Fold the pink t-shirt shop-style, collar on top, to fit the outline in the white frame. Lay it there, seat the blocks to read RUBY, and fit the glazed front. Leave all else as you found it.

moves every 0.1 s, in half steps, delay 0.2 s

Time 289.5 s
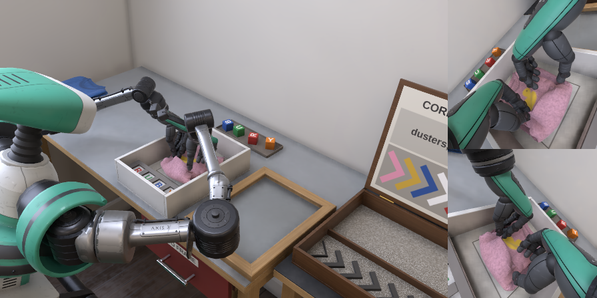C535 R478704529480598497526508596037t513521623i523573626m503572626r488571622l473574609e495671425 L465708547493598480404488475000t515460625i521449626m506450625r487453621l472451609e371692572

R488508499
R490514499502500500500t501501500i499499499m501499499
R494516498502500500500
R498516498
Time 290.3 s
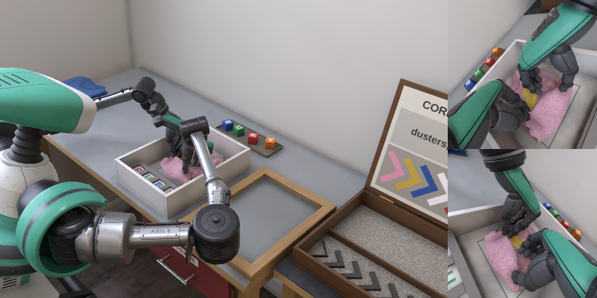C535 R475709529480598500526505596034t515522624i521571625m504571625r488571622l473574609e495674423 L465708547493598480404488475000t515460625i521449626m506450625r487453621l472451609e371692572

R500510500
R500510500
hold
R500504500
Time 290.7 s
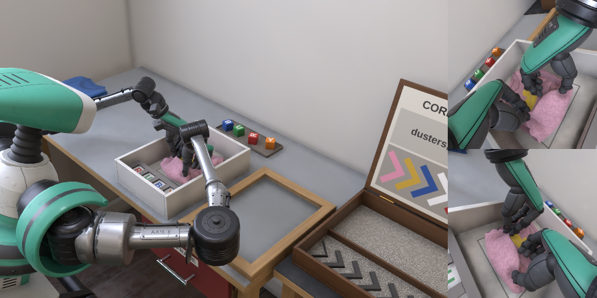C535 R475711529480598500526505596034t515522624i521571625m504571625r488571622l473574609e495675423 L465708547493598480404488475000t515460625i521449626m506450625r487453621l472451609e371692572

hold
hold
hold
Rt500503500i500498500m500497500r500496500l500497500
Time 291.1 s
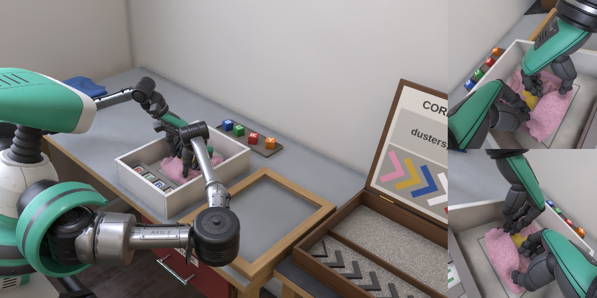C535 R475712529480598500526505596034t515522624i521571625m504571625r488571622l473574609e495675423 L465708547493598480404488475000t515460625i521449626m506450625r487453621l472451609e371692572

R500500500t500504500i500496500m500496500r500494500l500495500
R500502500t500504500m500496500r500494500
Rt500504500i500496500m500495500r500494500l500495500
R500502500i500496500m500496500r500494500l500495500
R500502500t500503500i500496500m500495500r500494500l500495500
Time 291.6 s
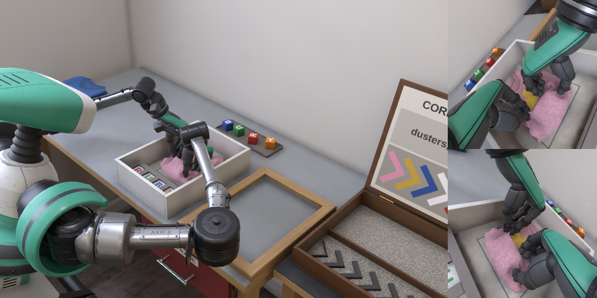C535 R475712529480598500526505596025t515526624i521567625m504566625r488564622l473568609e495675423 L465708547493598480404488475000t515460625i521449626m506450625r487453621l472451609e371692572

Rt500504500i500496500m500495500r500494500l500495500
R500502500i500496500m500495500r500494500l500495500
Rt500504500i500496500m500495500r500494499l500495500
R500502500t499504500i500496500m500495500r500494499l500495500
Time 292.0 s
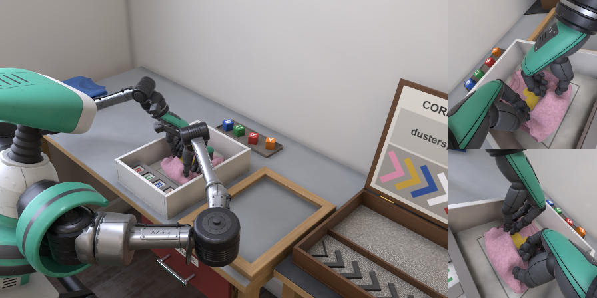C535 R475713529480598500526505596016t516530624i521562625m504560625r488557622l473562609e495675423 L465708547493598480404488475000t515460625i521449626m506450625r487453621l472451609e371692572

Rt499504500i500496500m500495500r500494500l500495500
R500500500t499505500i500495500m500495500r500495500l500495500
Rt500505500i500495500m500495500r500496500l500495500
Rt500506500i500494500m500495500l500495500
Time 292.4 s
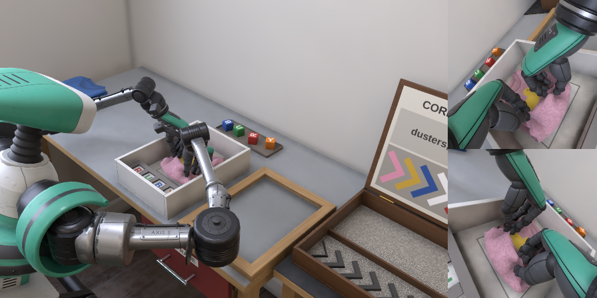C535 R475713529480598500526505596007t515534625i521557626m504554626r488549622l472555609e495675423 L465708547493598480404488475000t515460625i521449626m506450625r487453621l472451609e371692572

Rt500506500i500494500m500494500l500495500
Rt500507500i500493499
Rt500509499i500492498m500496499
Rt501520493i499489496m500494496
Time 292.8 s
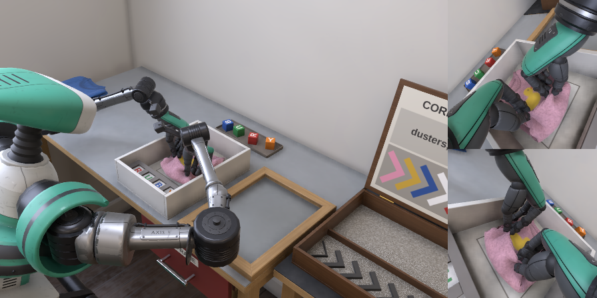C535 R475713529480598500526505596000t515536626i521553627m504550627r488547622l472549609e495675423 L465708547493598480404488475000t515460625i521449626m506450625r487453621l472451609e371692572

Rt503534485i497481492m501489494
Rt506544476i496475488m502485492
hold
Rt505544476
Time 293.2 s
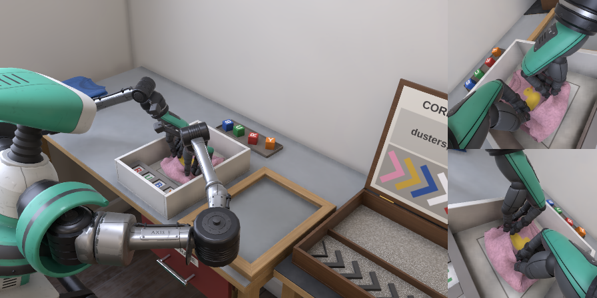C535 R475713529480598500526505596000t515538626i523551626m504550627r488547622l472549609e495675423 L465708547493598480404488475000t515460625i521449626m506450625r487453621l472451609e371692572

Ri496475488
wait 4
R500496500 L500496500
R500492498 L500492500502500498500
R500488498502500498500 L498490498502500496500
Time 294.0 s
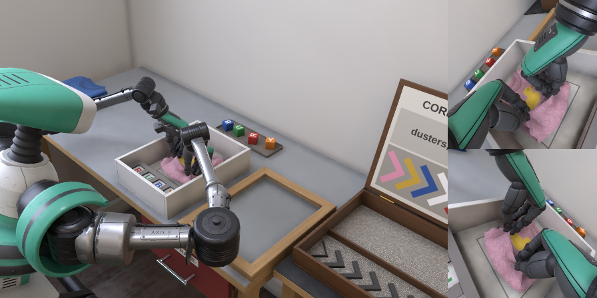C535 R475713529480598500526505596000t515539626i521552626m502548626r488547622l472549609e495675423 L465708547493598480404488475000t515460625i521449626m506450625r487453621l472451609e371692572

R500486498 L498490498502500496500
R500484498502500498500 L498490498502500496500
R502482498502500500500 L500488498
R502482498502500500500 L500488498502500496500
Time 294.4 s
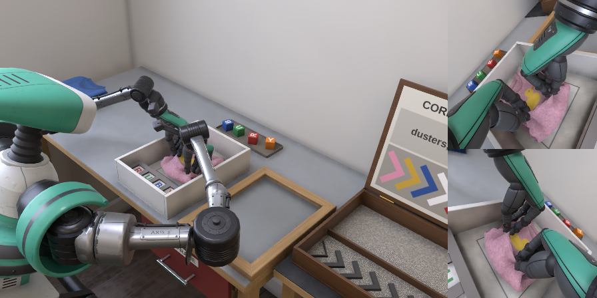C535 R475710529481598501526504596000t515539626i521552626m502548626r488547622l472549609e495674423 L465706547495598481404490475000t515460625i521449626m506450625r487453621l472451609e370692573

R502482498502500498500 L500486498502500496500
R500482498502500498500 L498486500502500496500
R500480498502500498500 L498486498502500496500
R502482498502500498500 L500488498502500496500
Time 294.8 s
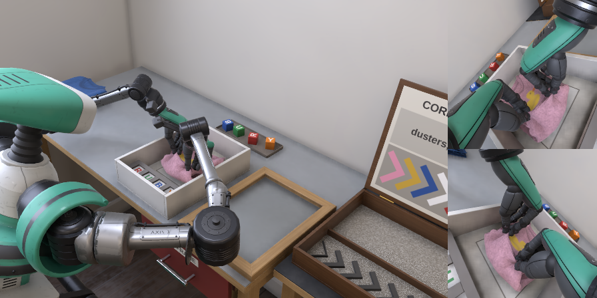C535 R476707528482598502526502597000t515539625i521552626m502548626r488547622l472549609e495673422 L465703546498598482404493474000t515460625i521449626m506450625r487453621l472451609e370691573

R502482498 L500488498502500496500
R500484498502500500500 L500488498502500496500
R500484498502500500500 L498488498502500496500
R500486498 L498490498502500496500
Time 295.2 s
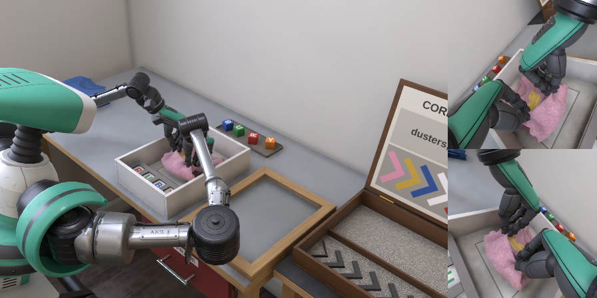C535 R476703528483598504526501597000t515539625i521552626m502548626r488547622l472549609e495672422 L465701546501599484403496474000t515460625i521449626m506450625r487453621l472451609e370691573

R500488500502500498500 L500492500
R500494500
hold
hold
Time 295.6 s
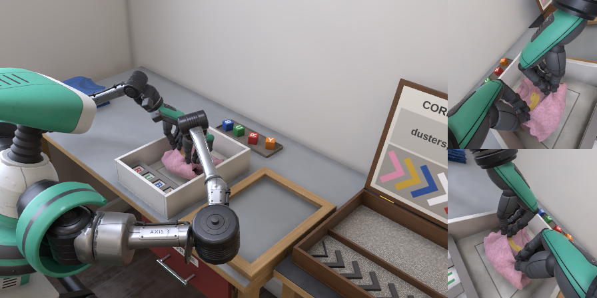C535 R476701528484599505526500597000t515539625i521552626m502548626r488547622l472549609e495672421 L465700546502599485403498474000t515460625i521449626m506450625r487453621l472451609e369691573

R500496498 L498496498502500498500
R500492498 L498492496
R500488498502500500500 L498488496502500496500
R500486498504502498500e500492492 L500488496502500496500
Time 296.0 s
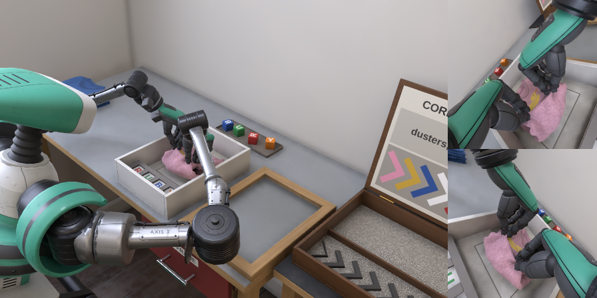C535 R476701528484599505526500597000t515539625i521552626m502548626r488547622l472549609e495672421 L465699546503599485403499474000t515460625i521449626m506450625r487453621l472451609e369690573

R502486496e499490490 L500488498502500496500
R500486496502500498500 L498486496502502496500
R500486498502500498500 L498486496502502496500
R500486498504500498500 L498486496502500496500
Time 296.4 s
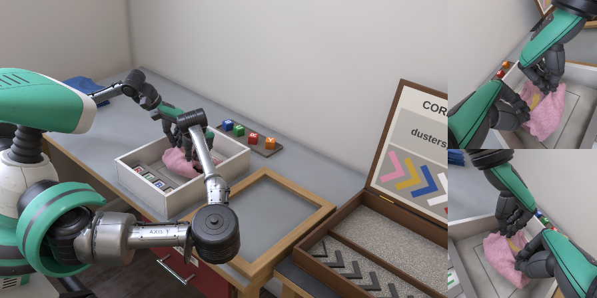C535 R477698528485599507527497596000t515539625i521552626m502548626r488547622l472549609e495670420 L465697545506599486403502475000t515460625i521449626m506450625r487453621l472451609e369690573

R500488498 L500488498502500496500
R500490498 L500490498
L500494498502500498500
hold
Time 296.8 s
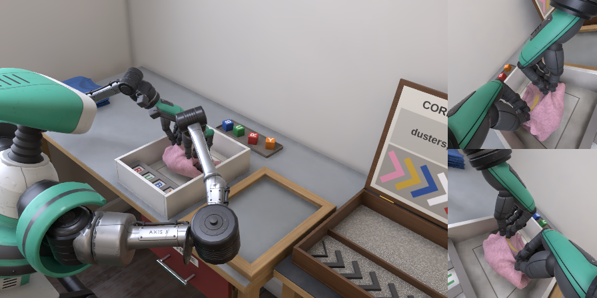C535 R477696527486599509527495596000t515539625i521552626m502548626r488547622l472549609e495670419 L465694545508599488403505475000t515460625i521449626m506450625r487453621l472451609e369689574

hold
hold
R498502498 L496502498
R496506496 L496506498
R494508494502500498500 L494510496
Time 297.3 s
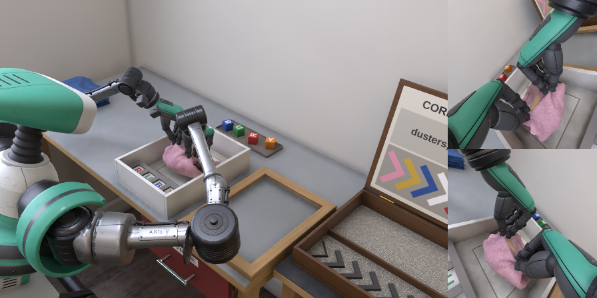C535 R476696527486599509527496596000t515539625i521552626m502548626r488547622l472549609e495670419 L465694545509599488403505475000t515460625i521449626m506450625r487453621l472451609e369689574

R494510494 L494512494
R492512492 L492512494
R492514492 L492514494
R492516492 L492514494
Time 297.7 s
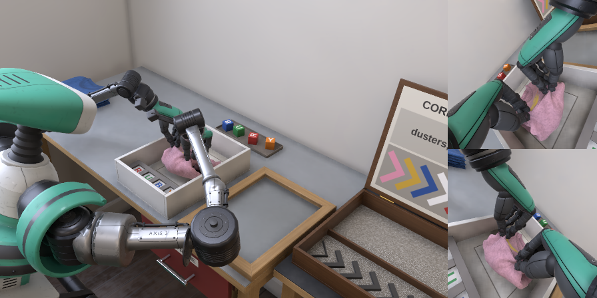C535 R475698526486599509527494596000t515539625i521552626m502548626r488547622l472549609e495671418 L464697544509599488403505475000t515460625i521449626m506450625r487453621l472451609e368691574

R492516492 L492516494498500500500
R494516494 L492516494
R494516494 L492516492500500502500
R494516494 L492514492500500502500
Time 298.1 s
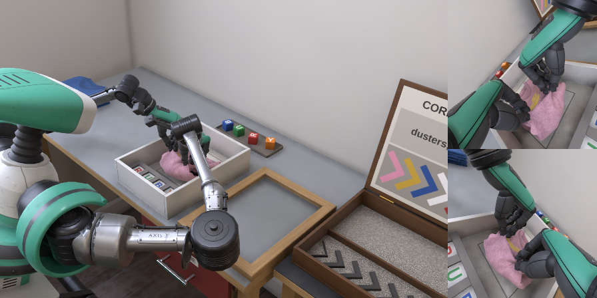C535 R474701525486599509527495596000t515539625i521552626m502548626r488547622l472549609e495672416 L462700543509599487403505475000t515460625i521449626m506450625r487453621l472451609e366693574

R494514494498498500500 L494514494
R494512494 L494514496e490500503
R494512496498500500500 L494514496500500502500
R494512496 L494510494
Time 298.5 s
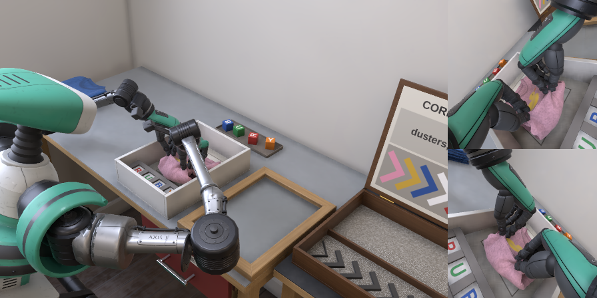C535 R473704524486599508526495597000t515539625i521552626m502548626r488547622l472549609e495673416 L461703541508599487403504475000t515460625i521449626m506450625r487453621l472451609e364694574

R496510496 L496508494
L498504498
hold
hold
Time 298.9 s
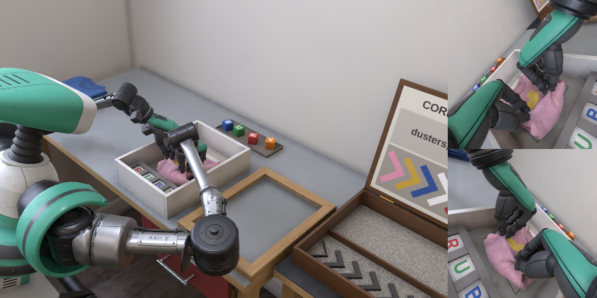C535 R472706523486599508526496596000t515539625i521552626m502548626r488547622l472549609e495673415 L460705541507599487403504475000t515460625i521449626m506450625r487453621l472451609e363694574

hold
R498504498498500500500 L500502498498500502500
R498506498496500502500 L498506498498500504500
R498510498494500504500 L498510498498500504500
R498510500494500504500 L498512498498500506500
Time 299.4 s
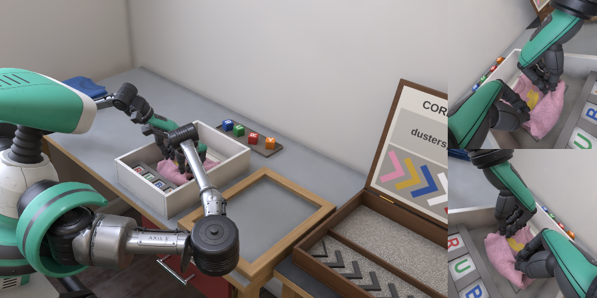C535 R471707523486599507526497596000t515539625i521552626m502548626r488547622l472549609e495674415 L460706541506599487403502475000t515460625i521449626m506450625r487453621l472451609e364694574

R496512498492500502500 L498512498496500506500
R496510498492500502500 L498510498496500506500
R496508498494500502500 L498510498496500506500
R498508498496500502500 L500510498
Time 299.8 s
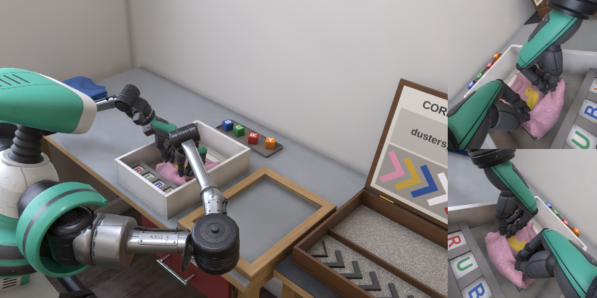C535 R471710523483599502526503596000t515539625i521552626m502548626r488547622l472549609e495674417 L459708540502599485403498474000t515460625i521449626m506450625r487453621l472451609e364695574

R500506498496500502500 L500506498498500504500
hold
L498500500
hold
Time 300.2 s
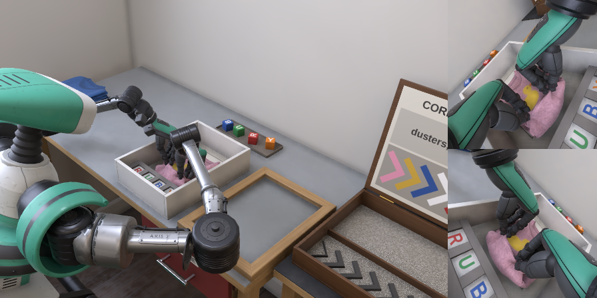C535 R471711522482598499526506596000t515539625i521552626m502548626r488547622l472549609e495674418 L459710540499599483403494475000t515460625i521449626m506450625r487453621l472451609e365695573

R498500500
L500498500
Rt505541478i497476488m503489493r500501500l500501500 Lt505462479i497523489r500499500
R500498500t503525488i499490496m502499496r499508501l499507501 Lt503477489i499511495m498501498r499492501l499494501
R500496502t501499497i500508500m501515501r498519502l499518501 L500496500t500502498i499492499m499488500r499482501l499483501
R502494502t500483500i499512499m500521501r500520500l499520500 L502496502t499517500i499482500m498484500r499480500l500481500
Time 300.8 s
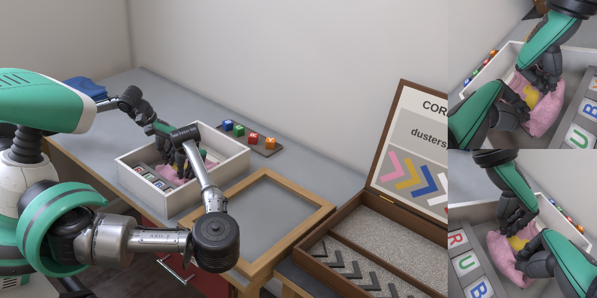C535 R471711522482598499526506596000t515540625i522553627m502549626r487549622l472551610e495674418 L459710540499599483403494475000t516460625i522448626m506449625r487451621l472449610e365695573

Rt500479500i499517498m501516499r501512499l501512499 L502496502t500520501i498482500m499485500r501486500
R502496500m501510499r501507499l501507499 L502496500i500487500m499489501r501492500l501491499
R500496500t500495500i500506500l501505499 L502496500t500505500i500496499r501496500
R500496502m500502500 L500496502
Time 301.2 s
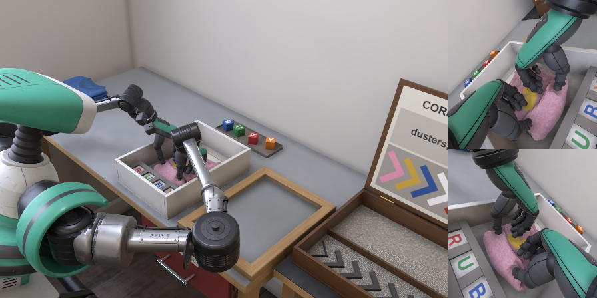C535 R471710523482598499526506596032t515523624i521570625m504569625r487569622l472570609e495674418 L460709540499599483403494475032t515477625i521429626m504432625r487431622l472430610e365695573

R500496502 L500496502t500499500i500501500
R502496502 L500496502
L502496500
R502496500 L502496500
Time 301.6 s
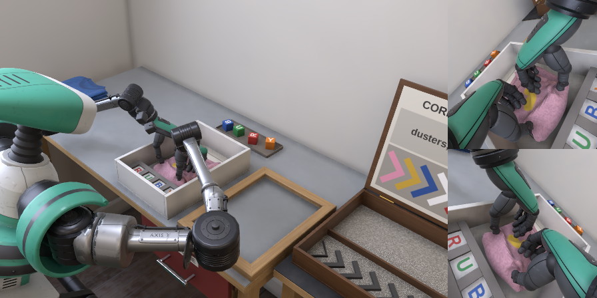C535 R471709523482598499526505596034t515522624i521571625m504571625r487571622l472573609e495674419 L460708541499599483403494475034t515477624i521429625m504429626r488429622l472427609e366694573

L502496500
R500498502
hold
hold
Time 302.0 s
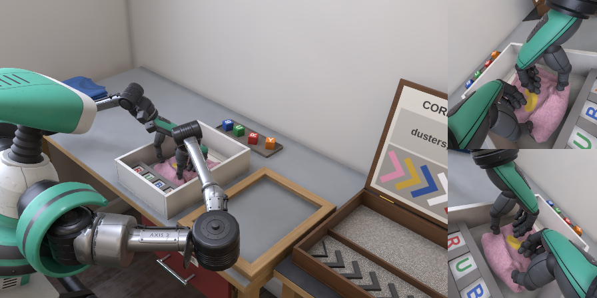C535 R471709523482598499526505596034t515522625i521571625m504571625r487571622l472573609e495674419 L460708541499599483403494475033t515477624i521429625m504429626r488429622l472427609e366694573

hold
R500492498 L500494500
R500484500498500500500 L500486500500500502500
R502478500496500500500 L500480502
R504478502496500502500 L502480502500500504500
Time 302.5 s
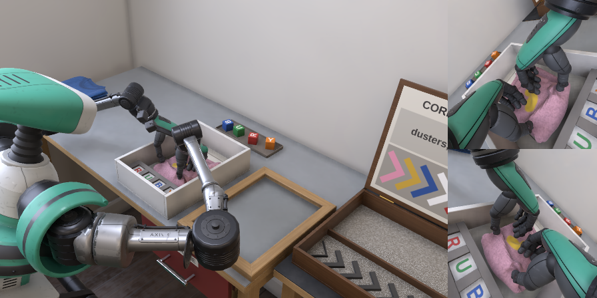C535 R472708523482598499526506596034t515522625i521571625m504571625r487571622l472573609e495673419 L460707541498599483403494475033t515477624i521429625m504429626r488429622l472427609e367694573

R506478504496500502500 L504482504498500506500
R508482506494500502500e499482516 L504482506496500506500
R512484507492500502500e499484518 L506486508496500506500
R516486509492500502500 L509486510496500506500
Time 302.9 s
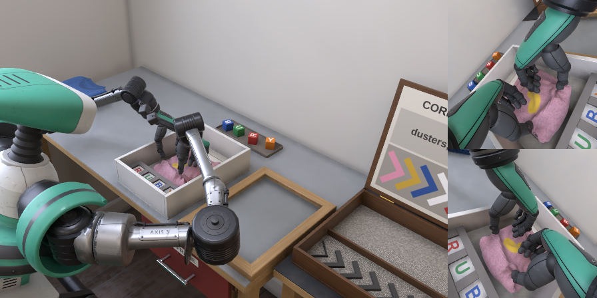C535 R473704524480598496526509596034t515522625i521571625m504571625r487571622l472573609e495671422 L461703541495598482404490475033t515477624i521430625m504429626r488429622l472427609e369691573

R519490511494500504500 L511490509496500506500
R523494511494500504500 L511492509496500506500
R523496511494500502500 L511494509496500506500
R518496509494500502500 L509494510496498504500
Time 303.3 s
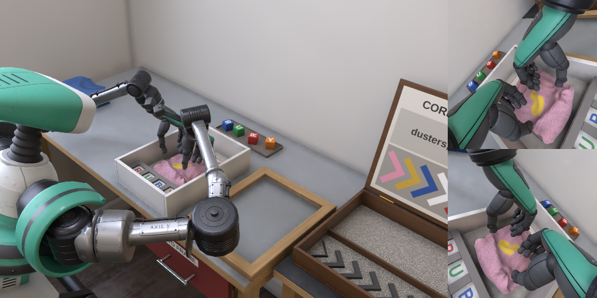C535 R477702526478597491526515595034t515522625i521571625m504571625r487571622l472573609e495670425 L463701543491597479404485475033t515477624i521430625m504429626r488429622l472427609e372689572

L506496506
R502498502
hold
hold
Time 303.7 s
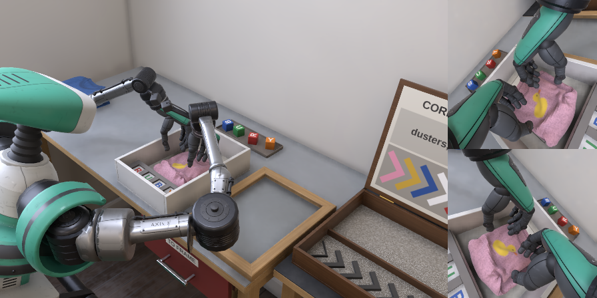C535 R479701527477597488526518595034t515522625i521571625m504571625r487571622l472573609e495669428 L464700545489597477405483475033t515477624i521430625m504429626r488429622l472427609e374688572

R500502500 L498502500
R500506500 L498508500
R500512500 L500512500
R500512500 L500512498
R500512500 L500510498
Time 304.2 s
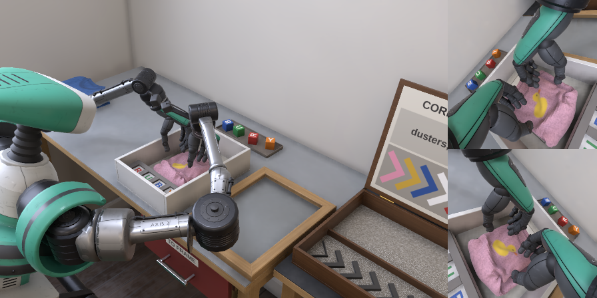C535 R479703527477597488526518595034t515522625i521571625m504571625r487571622l472573609e495670428 L464702545489597477405483475033t515477624i521430625m504429626r488429622l472427609e374689572

R498510500 L500510498
R498512500 L500512500
R498512500500500498500 L500512500
R500512500 L500512498
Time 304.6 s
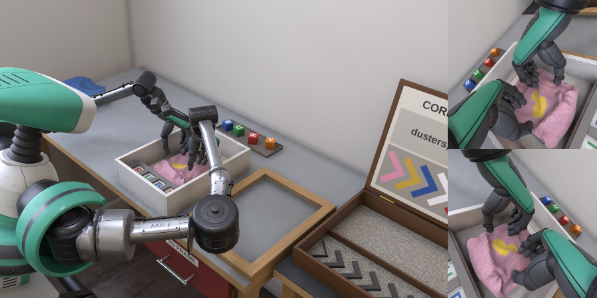C535 R479705527477597488526518595034t515522625i521571625m504571625r487571622l472573609e495671427 L464704544489597477405483475033t515477624i521430625m504429626r488429622l472427609e373690572

R500510500 L500512498
R500512500 L500512498
R498512500 L500512500
R498512500 L500510500
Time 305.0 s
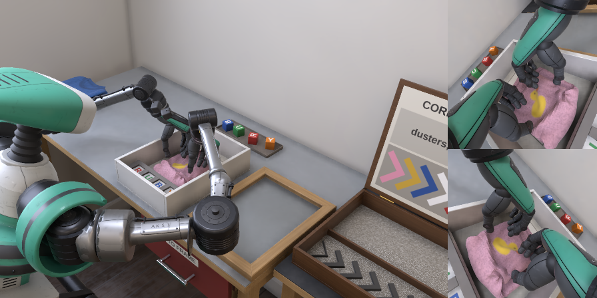C535 R479708527478597488526517595034t515522625i521571625m504571625r487571622l472573609e495672427 L464707544489597477405483475033t515477624i521430625m504429626r488429622l472427609e373692572

R498510500502500500500 L500510500
R498510500 L500512498
R500510500 L500512498
R500512500 L500512500
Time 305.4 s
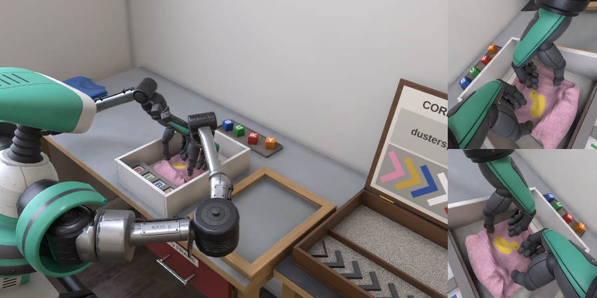C535 R479710527478597489526517595034t515522625i521571625m504571625r487571622l472573609e495673427 L464709544489597477405483475033t515477624i521430625m504429626r488429622l472427609e372693571

R500512500 L500510500
R500512500 L498512500
R500512500 L498512500
Rm500500501 Lm500501500
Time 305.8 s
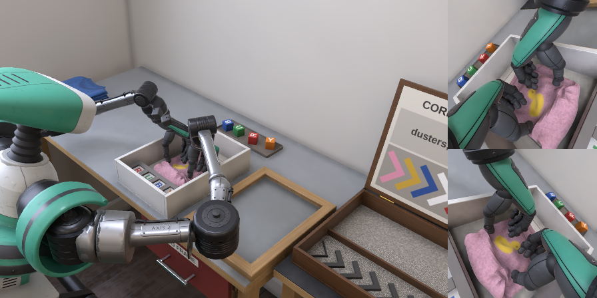C535 R479712528478597489526517595034t515522625i521571625m504571625r487571622l472573609e495674427 L464711544489597477405483475033t515477624i521430625m504429626r488429622l472427609e372694571

L500504500500500502500
Rr500501500 Lm500500499
hold
hold
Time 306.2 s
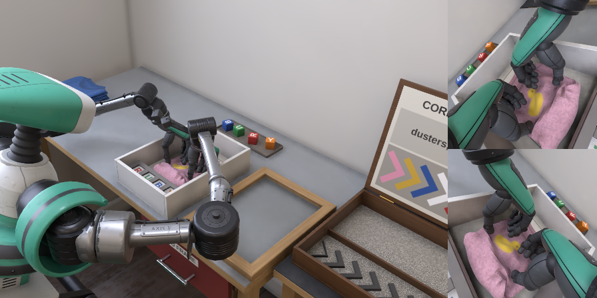C535 R479713528478597489526516595033t515522625i521571625m504570625r487571622l472573609e495674427 L464712544488597478405483475033t515477624i521430625m504430625r488429622l472427609e372694571

hold
R500502502m501501501 L502502502m500500501
R502502506r501501500 L504502506
R504502508m500502501 L504502508
R505502510 L505502510
R505502510r500501500 L507502510i500499500
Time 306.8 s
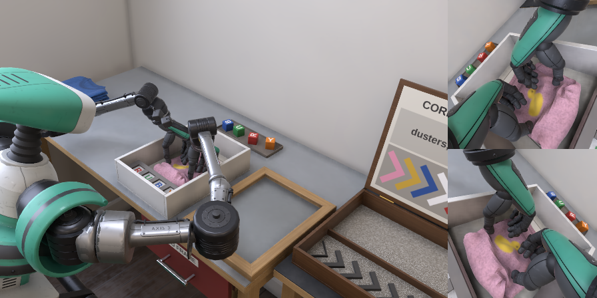C535 R479713528478597489526516595033t515522625i521571625m505569625r488571622l472573609e495674427 L465712545488597478405483475032t515477624i521430625m504430625r488430622l472427609e372694571

R507504510m500503501 L507504510
R507504510r499501500 L507504510m500498501r499498500
R507502510m500504501 L507504510
R507504510 L507504510
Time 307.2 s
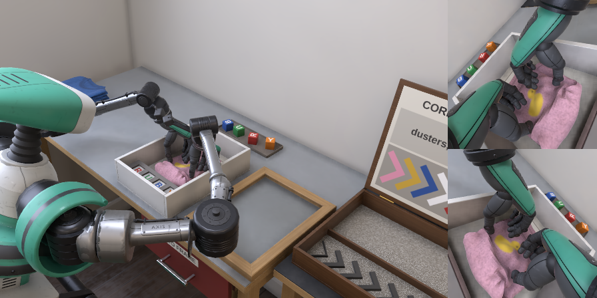C535 R480713530478597489526516595033t515522625i521571625m504569625r488571621l472573609e495674429 L466713546488597478405483475032t515477624i521430625m504430625r488430621l472427609e372694571

R507504510m499504501 L507504510
R505504510 L507504510
R505504510 L507504510m500497501r500497501
R504504508 L504504508
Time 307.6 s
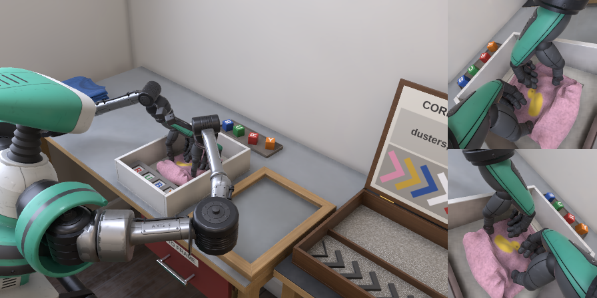C535 R481713532478597489526516595033t515522625i521571625m504570625r487571621l472573609e495674431 L467713548488597478405483475032t515477624i521430625m504430625r487430621l472427609e373694571

hold
R502504502m500504501 L502504502
Lm500497501
hold
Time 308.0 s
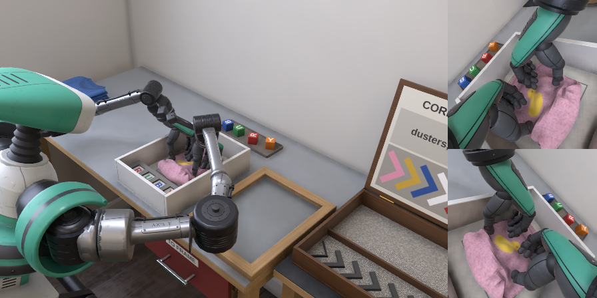C535 R482713533478597489526516595034t515522625i521571625m504571625r487571621l472573609e495674432 L467713549489597478405483475033t515477624i521429626m504430625r487429621l472427609e373694571

Li501499501
Rr500500501
Lm500497501
Li500499500
R500496500 L500500502
R500486500500500500500 L500492502500502500500m500496501
R500476500r500501500 L502484500502502498500i499499500
R500468500502500498500 L502478500
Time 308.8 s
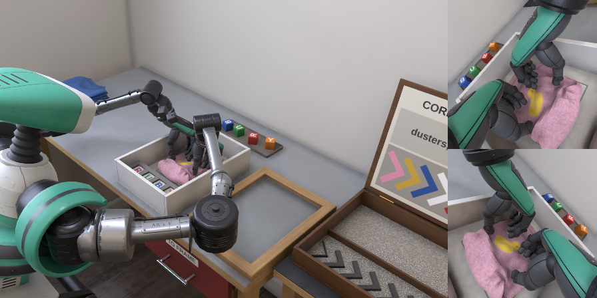C535 R482712533478597489526516595034t515522625i521571625m504573626r487571622l472573609e495674432 L467712549488597478405483475034t515477624i522429626m504428626r487428622l472427609e373694571

R498460498504500496500m500498500r500500499 L500472498502500498500i500501499m500499500
R498458496504502496500m500497499 L498470498502500498500m500502500r500501500
R500454494504506496500 L498468498502500496500m500503499r500502500
R503452490506508494500 L500466500504500496500
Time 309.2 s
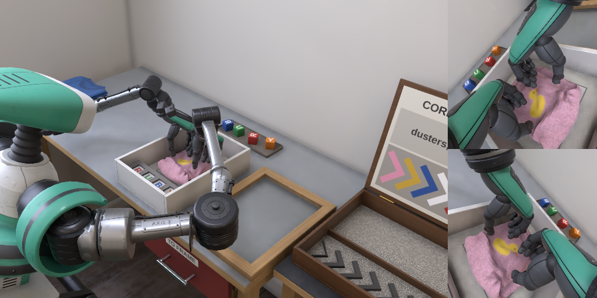C535 R482705533480598492527514595034t515522625i521571625m504572626r487571621l472573609e495671431 L468707549490597479404485475034t515477624i521430625m504427626r487427622l472427609e374691571

R505448486506510492500 L502464502506498496500
R507448480506510492500 L502462502508498496500
R509452476506510492500 L504462506508498496500
R511456473508510492500 L506462508508498494500
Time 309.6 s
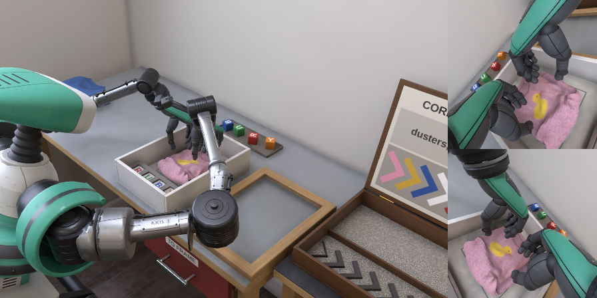C535 R483695530484599496534509594034t515522625i521571625m504571625r487571621l472574609e495668428 L468700550493598483404489474033t515477624i521430625m504429625r487429622l472427609e375688571

R511464471506514492500 L509464510508498494500
R511470471504516492500 L509464510508498494500
R511474471501516490500 L509466510508498496500
R512476467501516490500 L511468511508498496500
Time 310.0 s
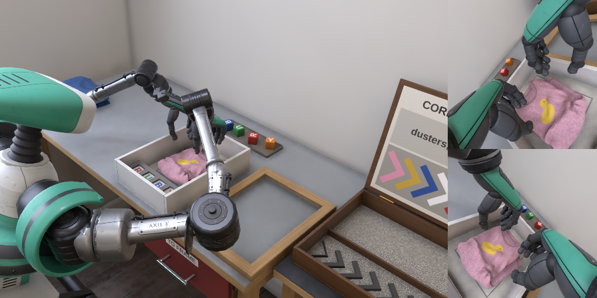C535 R486688525490600502542503591034t515522625i521571625m504571625r487571621l472574609e495665423 L470693552497599488404494472033t515477624i521430625m504429625r487429622l472427609e376685571

R512478465504518492500 L511472511508498496500
R514482463504516492500 L513476513510496493500
R514484463502516492500 L515478515510496493500
R512486463502514492500 L517480515508496494500
